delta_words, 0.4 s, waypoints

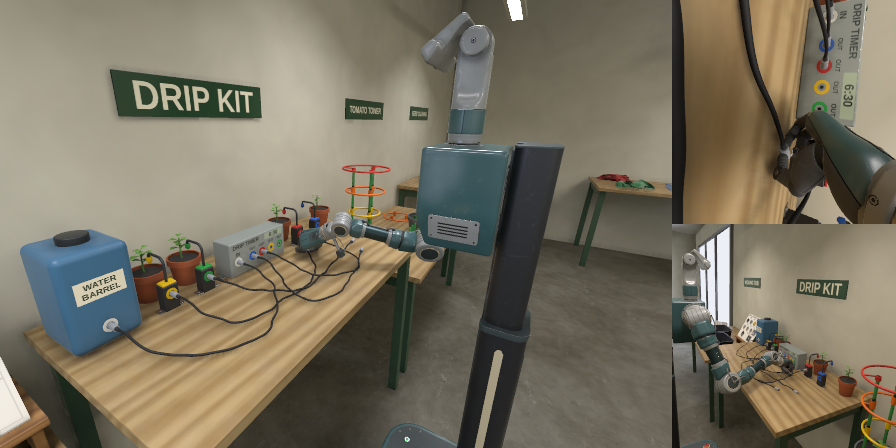R -110 511 1187, -20 70 69, -96 0 -28, 3, tips 18 34 106, 18 60 108, 7 44 69, -10 40 61, -21 40 55. Base. Camera 513, 0 31 95, 100 -2 0

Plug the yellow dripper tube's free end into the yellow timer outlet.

R left 7 up 59 near 13 tipaway 3 ccw 11 tipleft 1 close 3t502514493i503485491m500500496r500501496l500500497 B500500500
